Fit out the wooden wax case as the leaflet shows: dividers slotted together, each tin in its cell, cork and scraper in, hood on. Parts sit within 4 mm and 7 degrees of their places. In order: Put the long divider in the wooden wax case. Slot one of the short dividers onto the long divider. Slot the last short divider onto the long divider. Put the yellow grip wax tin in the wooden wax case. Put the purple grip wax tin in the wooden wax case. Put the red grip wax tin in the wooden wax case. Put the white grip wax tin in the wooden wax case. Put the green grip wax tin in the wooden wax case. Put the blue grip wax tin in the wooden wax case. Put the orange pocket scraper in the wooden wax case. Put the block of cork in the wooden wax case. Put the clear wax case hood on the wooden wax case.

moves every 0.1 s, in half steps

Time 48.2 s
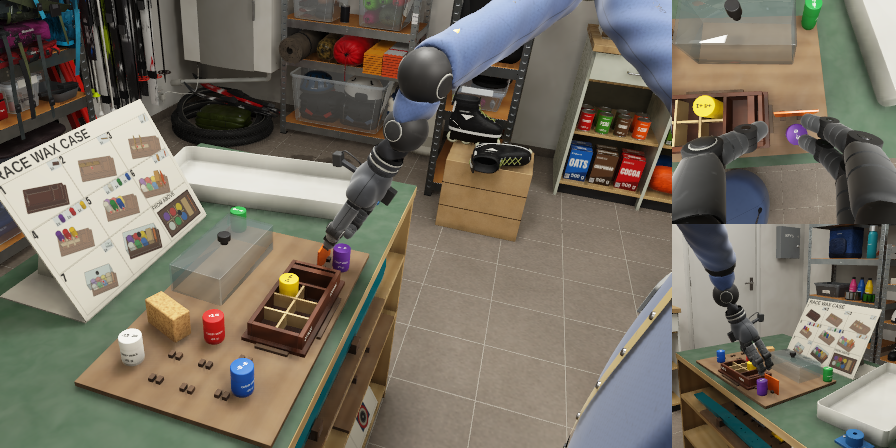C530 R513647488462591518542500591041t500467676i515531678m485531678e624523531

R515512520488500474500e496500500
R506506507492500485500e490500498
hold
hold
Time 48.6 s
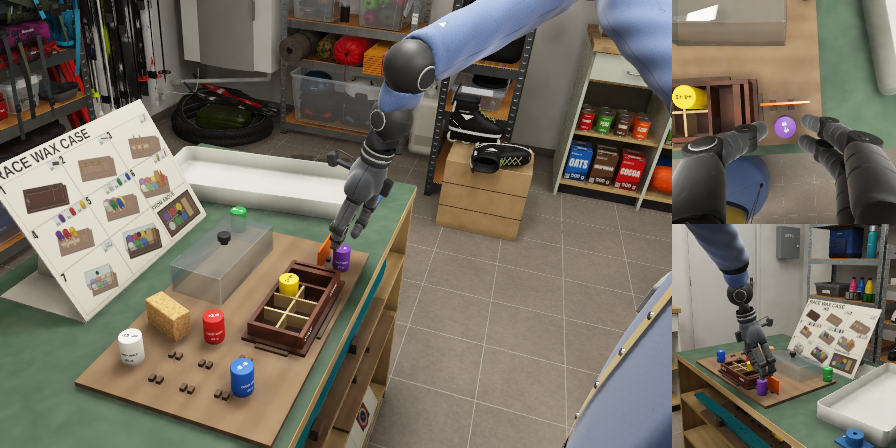C530 R517649492476596510542501591041t500467676i515531678m485531678e624523531

hold
R499518497
R499536497501500498500
R502540496e493542514
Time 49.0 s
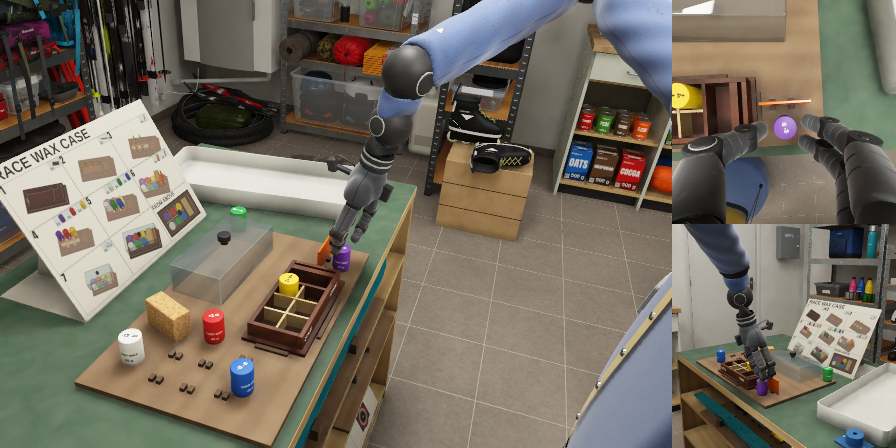C530 R517654492476597511542500591041t500467676i515531678m485531678e622525531

R504528495e506554520
R506514496e510542516
R502502496
hold
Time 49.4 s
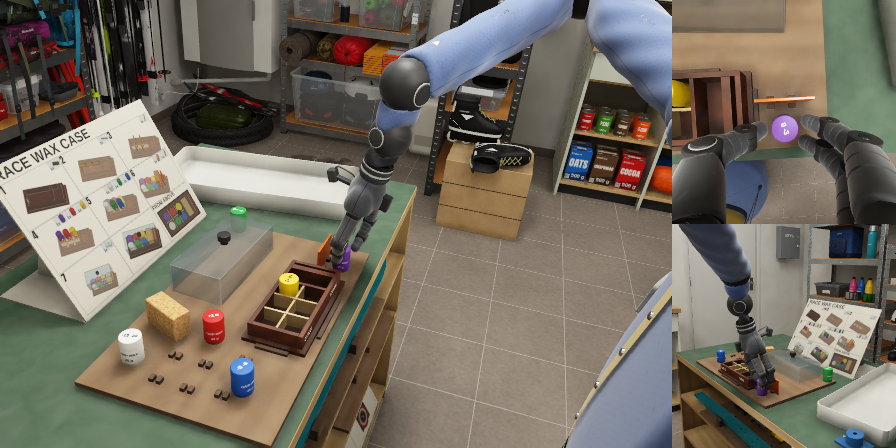C530 R518658492476597511542500591041t500467676i515531678m485531678e622532534

hold
R497498496499500502500t500504500i500496500m500496500
R496498498t500505500i500495500m500495500
Ri500495500m500495500
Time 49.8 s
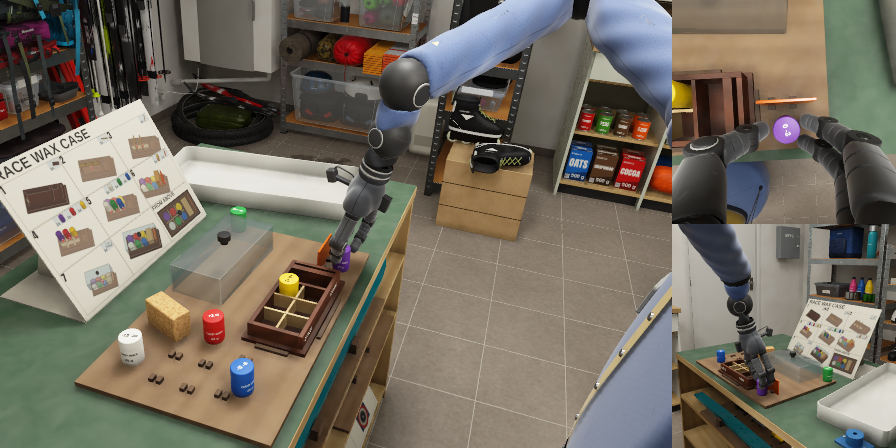C530 R517658492476596510542501591036t500470676i515529678m485528678e622532534

Rt500505500i500495500m500495500
Rt500505500i500495500m500495500
R499494497i500495500m500495500
R498474495t500502499i500498499m500498499
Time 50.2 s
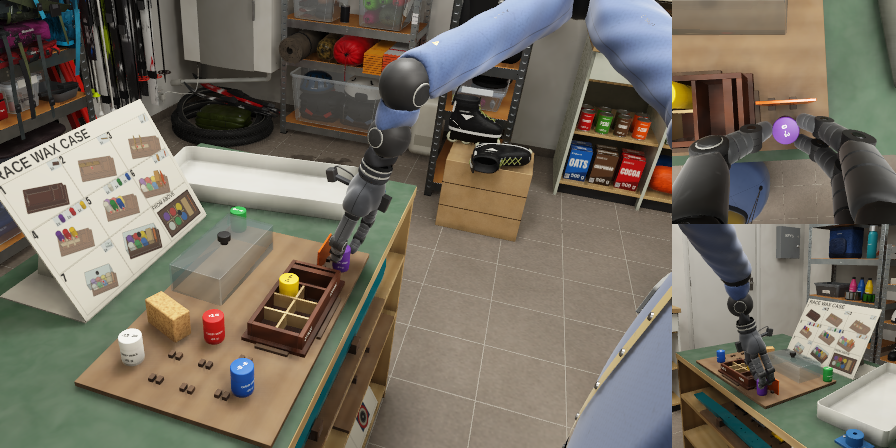C530 R517657492476596510542501591029t500474677i515525679m485524679e622532534

R496450489t500506497i500495498m500495498
R482430467t500511496i500493497m500493497
R467426443t500512496i500492497m500492497e459450474
R453440421i500492498e431452468
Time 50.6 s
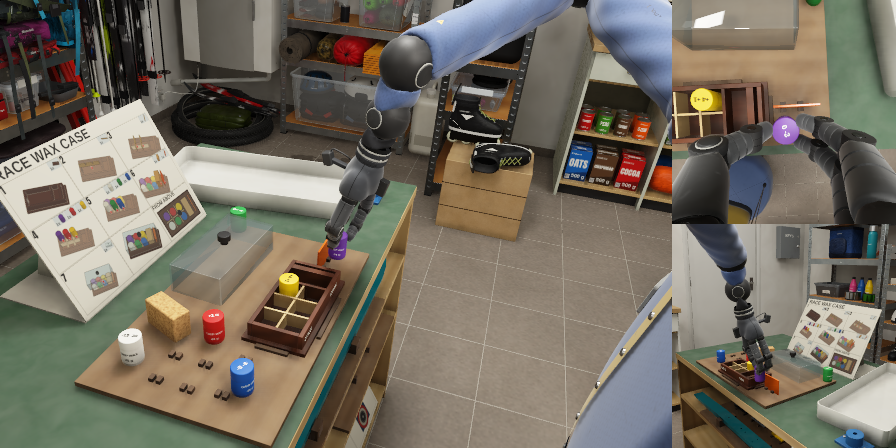C530 R514647488475596510542501591027t500475676i515524678m485524678e619524530

R447454411m500492498e416460463
R444472407501502498500e409472464
R443480405e401476456
R444488403e402484454
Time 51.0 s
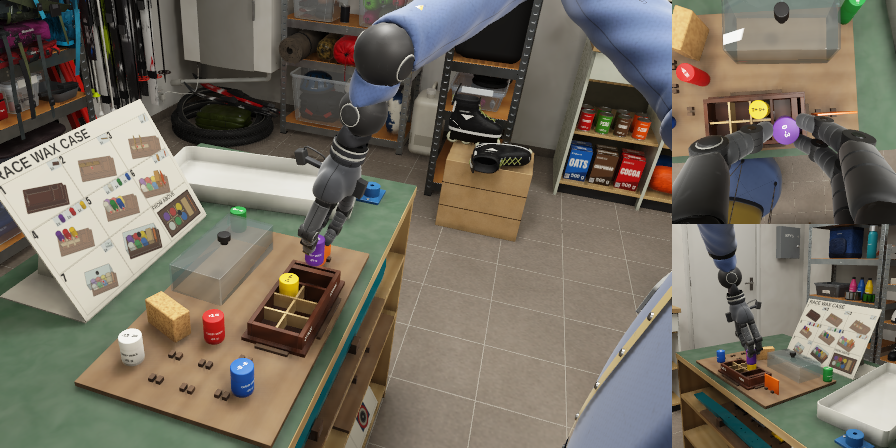C530 R503639470476596511543500590026t500475676i515524678m485524678e599516521

R442494402e403490452
R443504405e402498449
R444514407498502499500e403506448
R453528421
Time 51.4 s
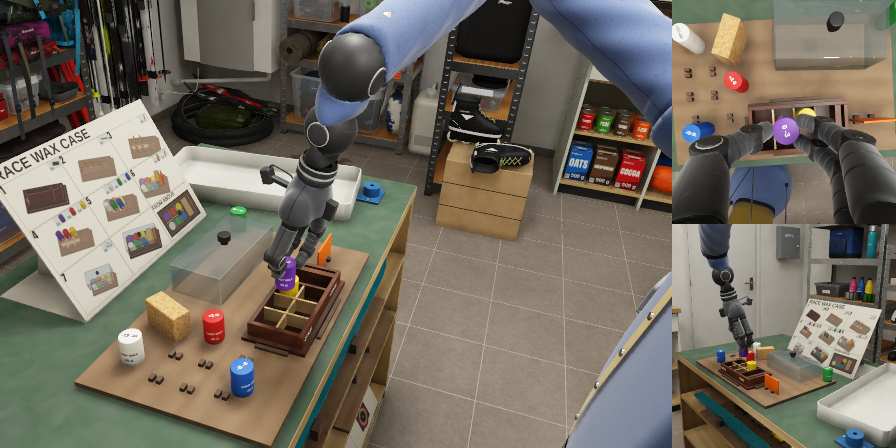C530 R489640448477597511544500590026t500475676i515524678m485524678e577514509

R466536440
R483526465
hold
hold
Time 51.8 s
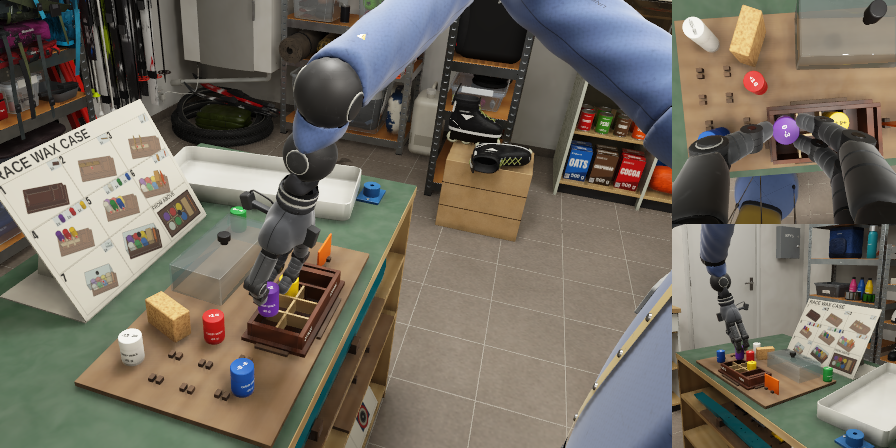C530 R484645440477597511544500590026t500475676i515524678m485524678e568517505

hold
R501508498
R501518498
R501522498
